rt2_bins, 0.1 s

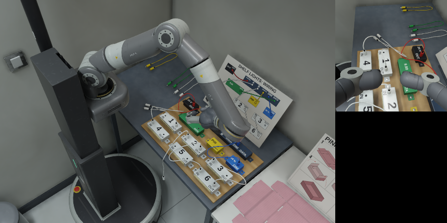R 340 -333 1125, 14 83 -54, 98 -18 -2, 22, tips 0 -23 157, 30 124 157, 0 22 160, -30 123 158. Base. Camera -321 -952 2187, 40 50 -76, 78 -63 0

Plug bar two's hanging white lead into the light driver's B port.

0 128 128 122 128 128 128 219 128 128 128 128 128 128 128 128 128 128 128 128 128 128 128
